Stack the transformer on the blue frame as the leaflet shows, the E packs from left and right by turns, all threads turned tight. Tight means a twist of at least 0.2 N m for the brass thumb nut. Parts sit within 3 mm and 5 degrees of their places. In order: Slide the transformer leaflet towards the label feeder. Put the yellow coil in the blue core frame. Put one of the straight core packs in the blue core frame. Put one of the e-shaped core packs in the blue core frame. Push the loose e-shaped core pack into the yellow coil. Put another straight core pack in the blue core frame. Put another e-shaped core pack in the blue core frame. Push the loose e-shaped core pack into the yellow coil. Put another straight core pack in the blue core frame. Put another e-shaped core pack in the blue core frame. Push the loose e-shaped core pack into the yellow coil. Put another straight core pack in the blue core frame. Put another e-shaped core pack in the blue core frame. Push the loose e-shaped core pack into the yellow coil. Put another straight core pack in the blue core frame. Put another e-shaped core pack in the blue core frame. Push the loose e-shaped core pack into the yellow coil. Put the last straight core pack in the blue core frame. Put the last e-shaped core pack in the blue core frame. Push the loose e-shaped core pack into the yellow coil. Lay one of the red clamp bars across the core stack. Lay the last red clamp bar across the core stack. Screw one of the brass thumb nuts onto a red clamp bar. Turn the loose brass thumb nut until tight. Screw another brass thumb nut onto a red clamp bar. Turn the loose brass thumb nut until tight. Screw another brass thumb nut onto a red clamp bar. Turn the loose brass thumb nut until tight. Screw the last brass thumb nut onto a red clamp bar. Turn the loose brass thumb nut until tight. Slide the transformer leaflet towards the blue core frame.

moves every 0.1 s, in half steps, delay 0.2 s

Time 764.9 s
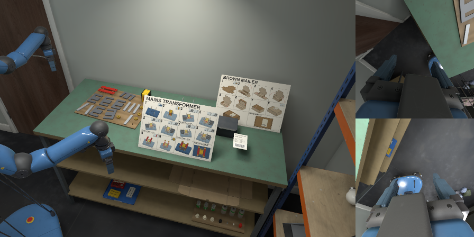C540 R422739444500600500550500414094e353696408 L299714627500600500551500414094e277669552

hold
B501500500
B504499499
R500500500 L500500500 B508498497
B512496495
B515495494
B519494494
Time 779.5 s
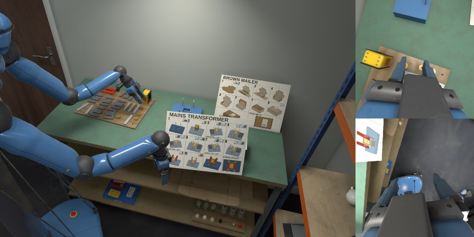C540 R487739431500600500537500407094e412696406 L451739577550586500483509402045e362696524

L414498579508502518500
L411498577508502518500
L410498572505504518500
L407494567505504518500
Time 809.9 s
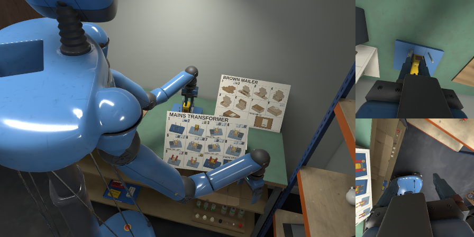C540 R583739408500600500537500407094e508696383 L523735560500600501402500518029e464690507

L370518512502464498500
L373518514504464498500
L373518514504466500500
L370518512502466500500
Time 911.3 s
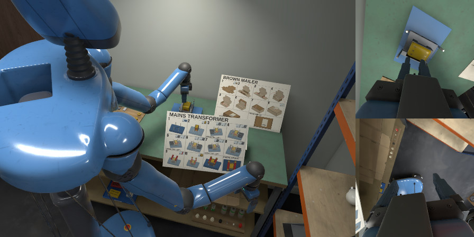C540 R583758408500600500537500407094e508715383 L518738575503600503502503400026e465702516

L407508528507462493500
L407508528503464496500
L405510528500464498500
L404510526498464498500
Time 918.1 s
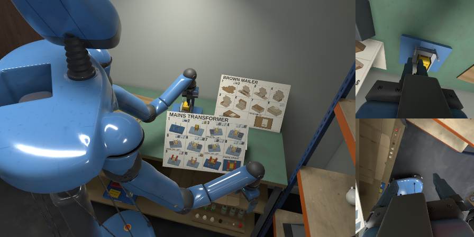C540 R583758408500600500537500407094e508715383 L529735561510599513402508521015e466708505

L496508498493500511500
L496502498495500507500
L498500498
hold
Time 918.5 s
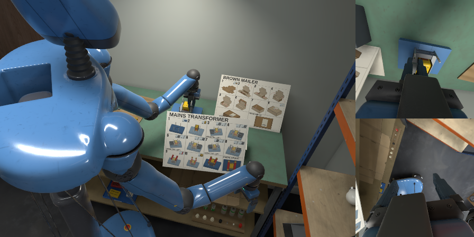C540 R583758408500600500537500407094e508715383 L529738560502600508403500525015e469705507

hold
hold
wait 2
L500506500502498500500
L500512500
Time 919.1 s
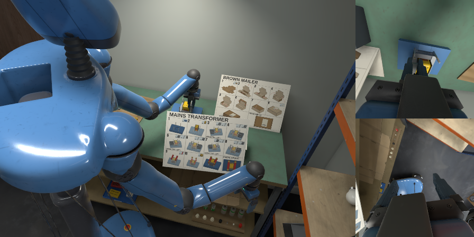C540 R583758408500600500537500407094e508715383 L529738560502600507403500525015e470705507

L500514500
L498512500
L498508496
L497506492
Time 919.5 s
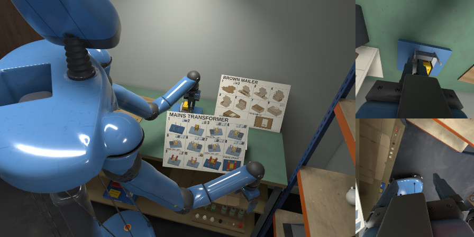C540 R583758408500600500537500407094e508715383 L529741560502600508403500524015e469706507

L499512494
L500522498
L500528498498500502500
L498526498496500502500
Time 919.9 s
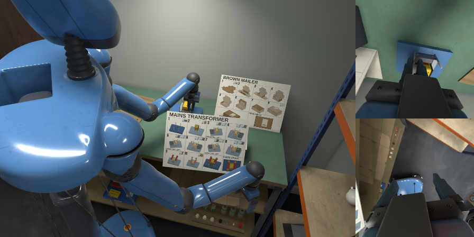C540 R583758408500600500537500407094e508715383 L529744560502600508403500524015e469707506

L500520498492500501500
L500516500490500501500
L498510500492500501500
L498506500496500500500
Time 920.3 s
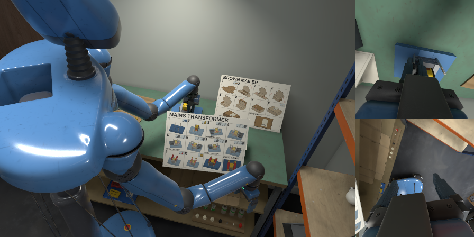C540 R583758408500600500537500407094e508715383 L529749559501600505403500524015e468707506

L498502502
hold
hold
hold
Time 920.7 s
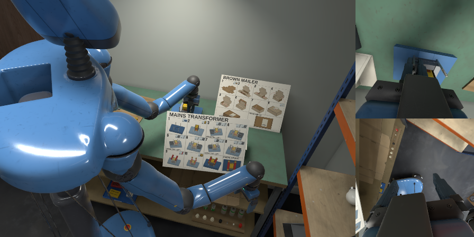C540 R583758408500600500537500407094e508715383 L529750560500600501403500524015e469705508

L500500500500500500510
L500500500500500500508
hold
hold
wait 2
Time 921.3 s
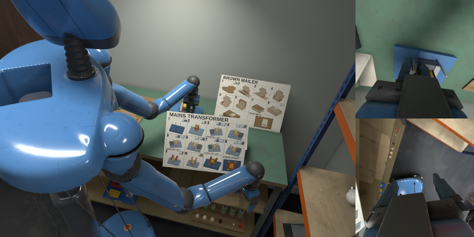C540 R583758408500600500537500407094e508715383 L529751560500600501403500524025e469705508

L498484498
L498458498
L498438502504498498500
L495430505509498491500
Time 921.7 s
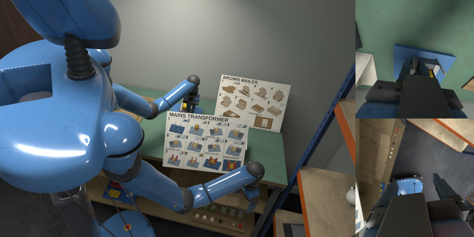C540 R583758408500600500537500407094e508715383 L529748560500600501403500524023e469705508

L469444512512490484515
L430474525516478482500
L399500534516470482500
L386512540512466484500
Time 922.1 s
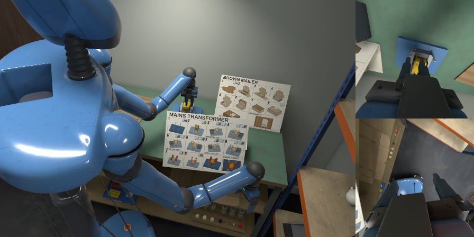C540 R583758408500600500537500407094e508715383 L524735562508599509402507518023e467707507

L380516539507464489500
L380516537502464496500
L380516537500464498500
L379516535500464500500
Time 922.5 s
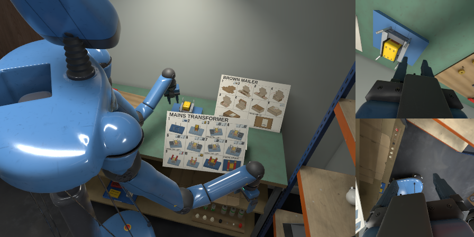C540 R583758408500600500537500407094e508715383 L499738570515597520402517493038e450718503

L377518535498462500500
L377518535494464501500
L377516535494464503500
L377516535496464502500
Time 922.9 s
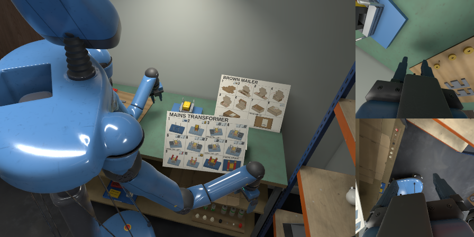C540 R583758408500600500537500407094e508715383 L472741578510597522408517466038e438722501

L377516533496464500500
L379516533492464501500
L379516533490464501500
L379516533488462501500
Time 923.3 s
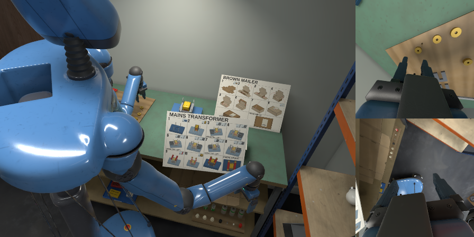C540 R583758408500600500537500407094e508715383 L448745585505598520419516444038e430722503

L379516533488464501500
L379516533486464500500
L379516531486464500500
L381514531488464499500
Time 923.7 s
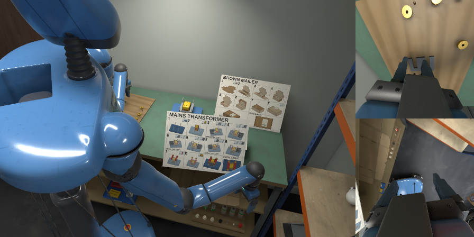C540 R583758408500600500537500407094e508715383 L418749593500599511440508420038e422719511

L397512529492468499500
L420510522494474499500
L445506515496482500500
L465502510498490502500
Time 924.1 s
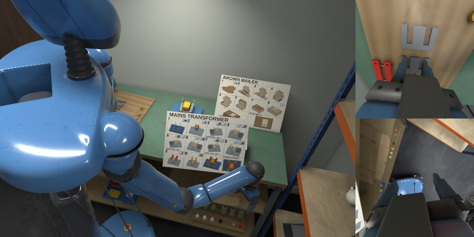C540 R583758408500600500537500407094e508715383 L396752599500600502460502408038e411711521

L481500506500494500500
L490502503
L494500503
L498498500500500502500
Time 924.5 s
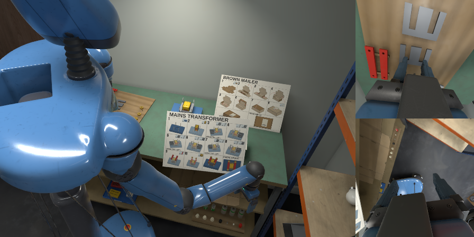C540 R583758408500600500537500407094e508715383 L387753602500600500470500405038e407707525

L500500500
L500500500
hold
hold
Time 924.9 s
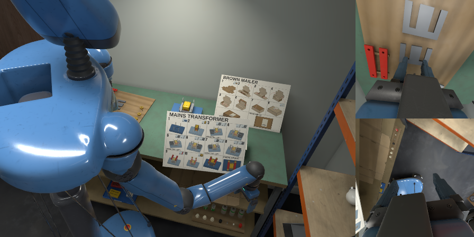C540 R583758408500600500537500407094e508715383 L386753602500600500470500405038e407707525

hold
L504516498
L506534497
L506538497
L504532500
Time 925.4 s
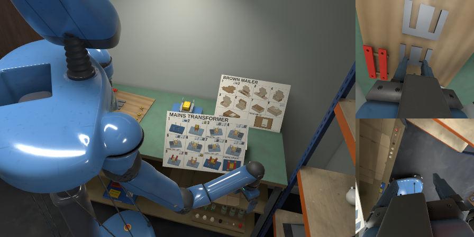C540 R583758408500600500537500407094e508715383 L387756602500600500470500405038e407707525

L502528500
L500522500
L496512500
L494502501
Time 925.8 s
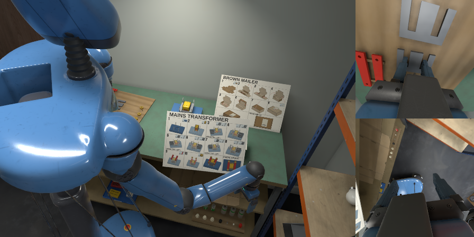C540 R583758408500600500537500407094e508715383 L387763602499600500470500405038e408708524

L494500501
L494500501
hold
hold
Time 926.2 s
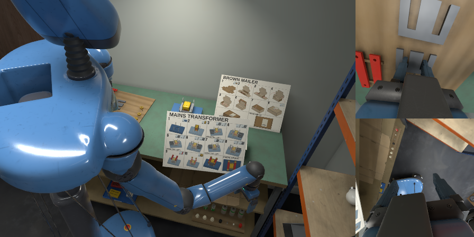C540 R583758408500600500537500407094e508715383 L386764602499600500470500405038e407708524

L500500500500500498462
hold
L500498500500500500500
hold
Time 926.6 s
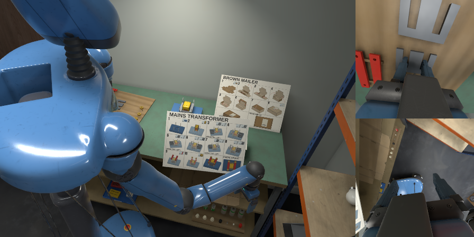C540 R583758408500600500537500407094e508715383 L386764602500600500470500405038e407708525

hold
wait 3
L500472500
L508448499
L537444493
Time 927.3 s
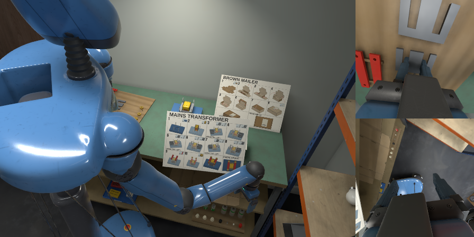C540 R583758408500600500537500407094e508715383 L386764602500600500470500405032e407708525

L570456483
L600474478500498500500
L618486477502498500500
L624492477504498500500
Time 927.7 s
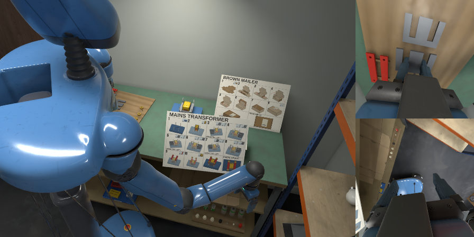C540 R582757408500600500537500407094e508715383 L394754600500600500470500405032e410710523

L624492477506498499500
L626494477508498499500
L626494477508498497500
L626492477
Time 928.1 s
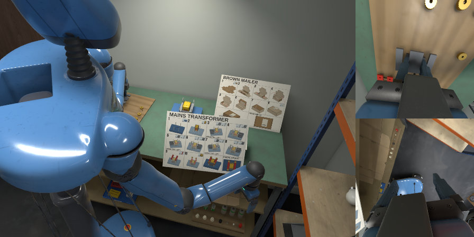C540 R583758408500600500537500407094e508715383 L421752595500600503472503404032e422715516

L624492477502498496500
L626492475
L624492475498498498500
L624492475496498498500
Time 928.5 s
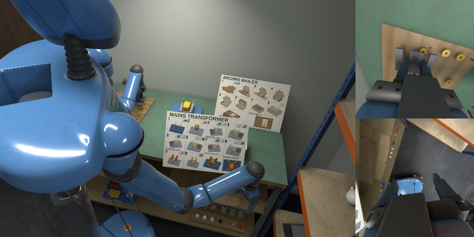C540 R583758408500600500537500407094e508715383 L449751590501600507473507404032e432717512

L624492475494498501500
L622492473492498501500
L618492476492500501500
L596492480496500500500
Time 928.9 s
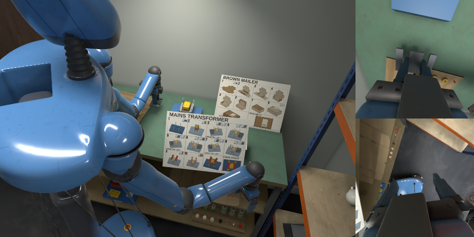C540 R583758408500600500537500407094e508715383 L476750584501600504475504403032e443715513

L571494485498498500500
L543494491
L523494493
L514496496
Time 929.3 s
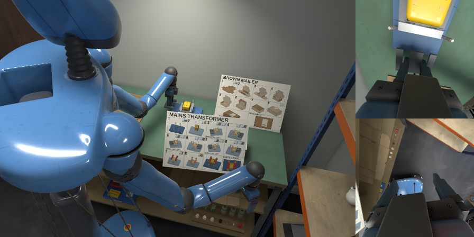C540 R583758408500600500537500407094e508715383 L498749580500600500476500403032e454709515

L508498499
L504498500
hold
hold
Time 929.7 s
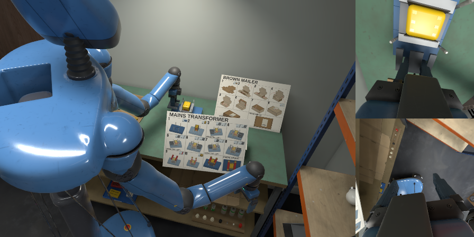C540 R583758408500600500537500407094e508715383 L502748579500600500476500403032e457708516

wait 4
L506500497
L511504495500500498500
L515504494
L517502494
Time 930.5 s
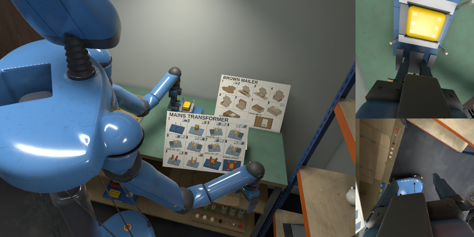C540 R583758408500600500537500407094e508715383 L503749579500600500476500403032e457708515

L518498496
L518498496
L516498496
L514498496
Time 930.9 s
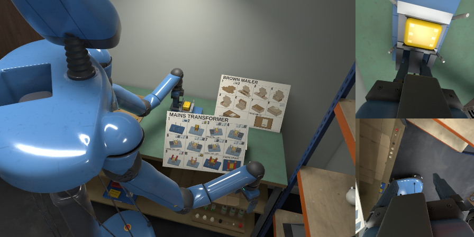C540 R583758408500600500537500407094e508715383 L506750578501600500476500403032e458707515

L512498497
L511498495
L513496494
L516496496
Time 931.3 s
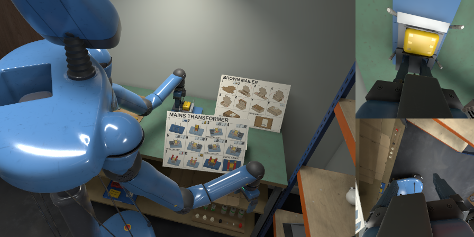C540 R583758408500600500537500407094e508715383 L510750577501600500476500403032e460706515

L516498496
L512498497
L508496497
L504496498
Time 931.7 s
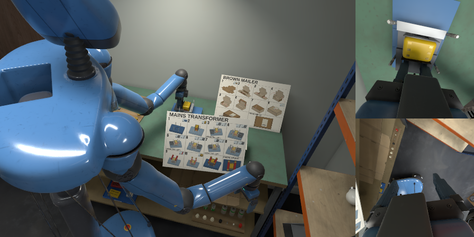C540 R583758408500600500537500407094e508715383 L513750576501600500476500403032e462705515

hold
hold
L500498500500500500510
L500498500500500500506
hold
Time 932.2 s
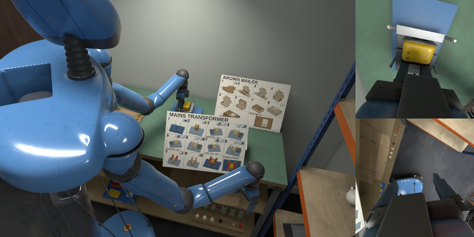C540 R583758408500600500537500407094e508715383 L514750576501600500476500403032e463704515

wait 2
L500500498
L500498498
L500492498500500502500
L500484500
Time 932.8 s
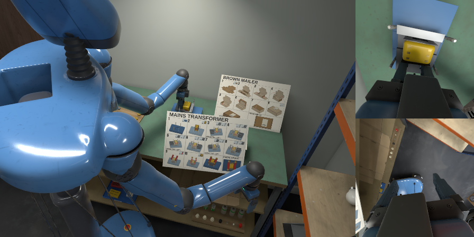C540 R583758408500600500537500407094e508715383 L514750576501600500476500403038e463704516

L498478500
L486478502
L469484508
L455492512
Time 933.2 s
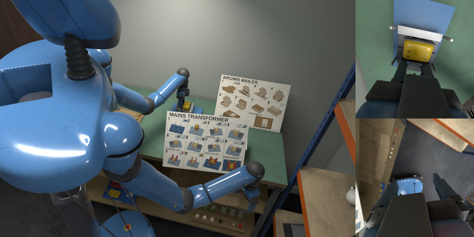C540 R583758408500600500537500407094e508715383 L514747575500600500476500403038e463704516

L451500512
L459508509
L472520505
L488526503
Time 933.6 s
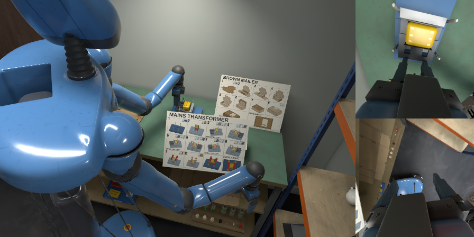C540 R583758408500600500537500407094e508715383 L506745578500600500476500403038e459706516

L500528500
L512522497
L521510493
L527500493
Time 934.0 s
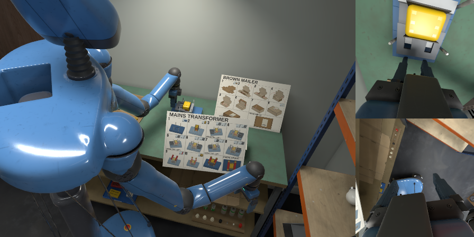C540 R583758408500600500537500407094e508715383 L502750579500600500476500403038e456708515

L527498493
L523498493
L518498496
L512500499
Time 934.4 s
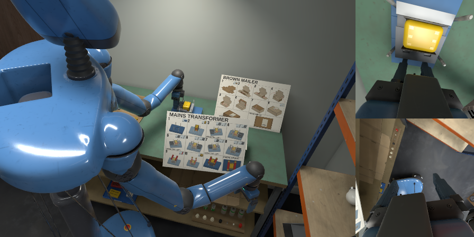C540 R583758408500600500537500407094e508715383 L507752577500600500476500403038e459707515

L506500499
hold
hold
L496498500
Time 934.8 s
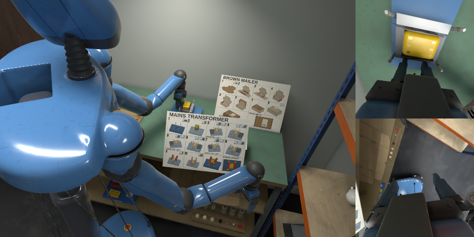C540 R583758408500600500537500407094e508715383 L510752577500600500476500403038e461706515

L492492501
L486472502504498498500
L474456505507494495488
L437468510509486493500
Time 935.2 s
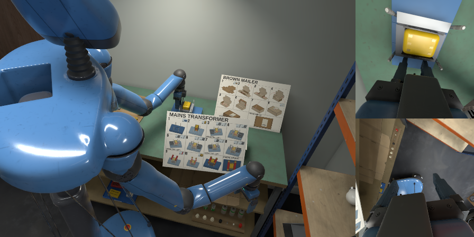C540 R583758408500600500537500407094e508715383 L509750577500600500476500403038e460706515

L401488514509478493500
L379502517509472493500
L373506517509470495500
L373508516508472497500
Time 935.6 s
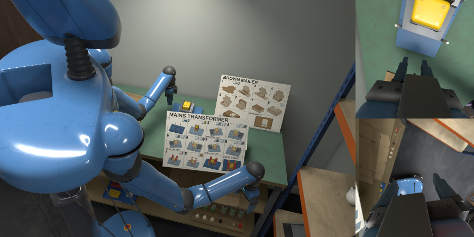C540 R583758408500600500537500407094e508715383 L493745579505600508489508401030e452712512

L373508514502472500500
L371508514500470502500
L371508516500470502500
L373508516500470500500
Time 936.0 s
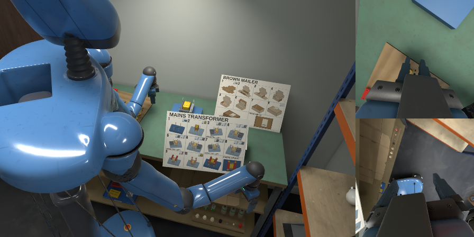C540 R583758408500600500537500407094e508715383 L465746583505599513511512401026e438719506

L371508514500470500500
L371508514500472502500
L373508514498472502500
L373508514496470502500
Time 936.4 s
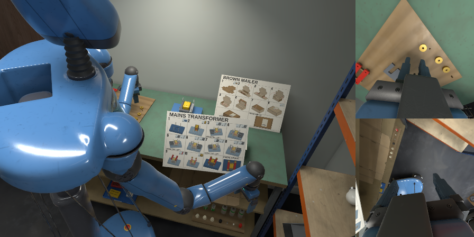C540 R583758408500600500537500407094e508715383 L440748586503599514531512406026e428721505

L373508514492470501500
L373508514490472501500
L372506512492472501500
L372506512492470499500
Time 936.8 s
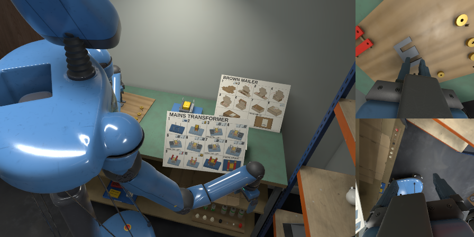C540 R583758408500600500537500407094e508715383 L408750589499600510553509416026e419720508

L374506511490470497500
L375506513492472497500
L381506513494472499500
L402506510496478500500
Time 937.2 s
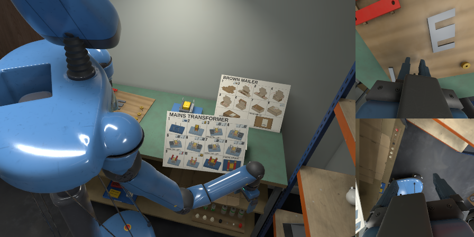C540 R583758408500600500537500407094e508715383 L380752592500600502571502429026e407714516

L429502509500484502500
L454500506500490502500
L474500503500494502500
L486500502500496500500
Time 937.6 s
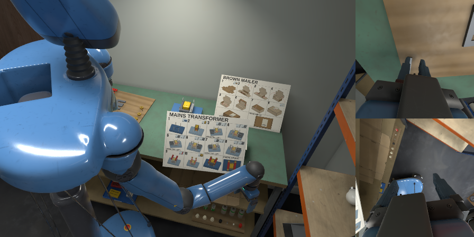C540 R583758408500600500537500407094e508715383 L360753594500600500581500441026e396706522

L492500501
L496500500
hold
hold
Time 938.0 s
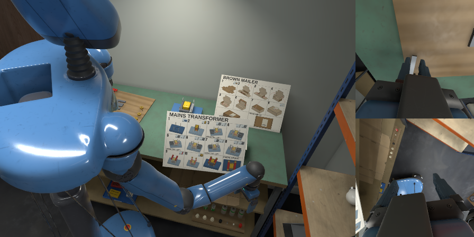C540 R583758408500600500537500407094e508715383 L357753594500600500582500443026e393704524

hold
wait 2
L500518500
L500534500
L502536500
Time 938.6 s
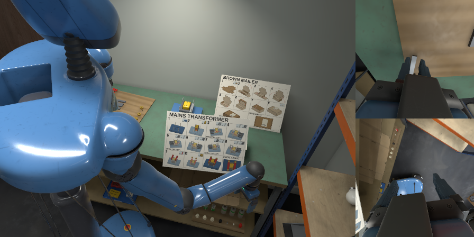C540 R583758408500600500537500407094e508715383 L357753594500600500582500443026e393704524

L502532500
L500528500
L500522500502498502500
L500512500
